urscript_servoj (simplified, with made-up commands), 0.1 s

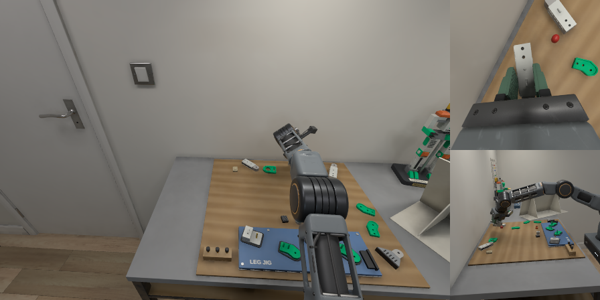R joints 0 55 47 -37 55 -113, 752 -98 106, 41 -50 -76, -78 -63 -1, 29. Torso joints 356. Base. Camera 28 173 622, 82 6 -57, 7 -100 0
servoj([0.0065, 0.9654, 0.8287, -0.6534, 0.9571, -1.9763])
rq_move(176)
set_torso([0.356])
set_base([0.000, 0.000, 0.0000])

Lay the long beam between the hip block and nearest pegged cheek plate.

servoj([-0.0366, 0.7992, 1.1057, -0.6965, 0.9847, -1.7578])
rq_move(254)
set_base([0.000, 0.000, -0.0001])
